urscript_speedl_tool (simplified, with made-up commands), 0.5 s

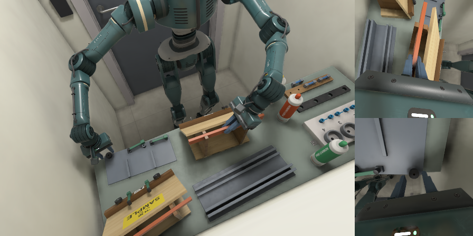R -401 797 308, 0 100 0, -84 0 -54, 42. L 121 648 331, -55 81 -18, -32 -1 95, 9. Base. Camera 842, -8 86 51, 100 10 0

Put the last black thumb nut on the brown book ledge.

right: speedl(in_tool([0.002, 0.001, 0.049, -0.01, 0.01, 0.00]), a=5)
right: rq_move(158)
left: speedl(in_tool([0.000, 0.000, 0.000, 0.00, 0.00, 0.00]), a=5)
left: rq_move(255)
set_base([0.000, 0.000, 0.000])
